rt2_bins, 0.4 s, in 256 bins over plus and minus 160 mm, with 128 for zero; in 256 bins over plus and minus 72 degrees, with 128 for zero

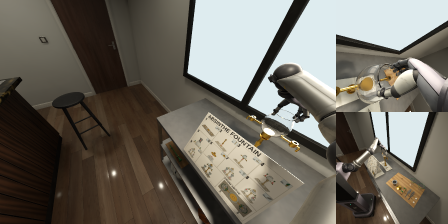R 492 -512 356, 0 0 -100, -37 -93 0, 64, tips 13 2 105, 18 79 105, 3 78 106, -10 74 102. Base. Head 0 41. Camera 136 -4 688, 75 0 -66, 0 -100 0

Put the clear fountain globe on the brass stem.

0 128 129 123 128 128 128 100 128 128 128 128 128 128 128 128 128 128 128 128 128 128 128 128 128
